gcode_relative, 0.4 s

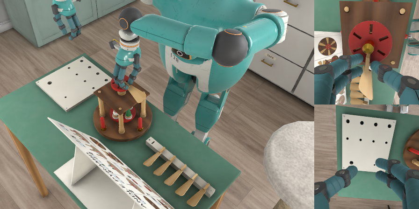R 321 -414 243, 0 0 -100, 4 100 0, 28, tips 0 -23 145, 12 22 146, -12 22 146. L 388 -96 214, 12 -1 -99, -97 20 -12, 11, tips 0 15 145, 12 -14 147, -12 -13 147. Base. Camera 1000 376 976, -58 -33 -75, -54 84 4

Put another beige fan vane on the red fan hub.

T1 G91 G1 X0.0 Y0.0 Z0.0 A0.0 B0.0 C0.0 S28.4
T2 G91 G1 X0.2 Y9.2 Z28.0 A-0.5 B-0.1 C13.0 S21.4
T2 M100 (thumb) 0.0 4.5 0.6
T2 M100 (index) 0.0 -5.9 0.5
T2 M100 (middle) 0.0 -5.5 0.1
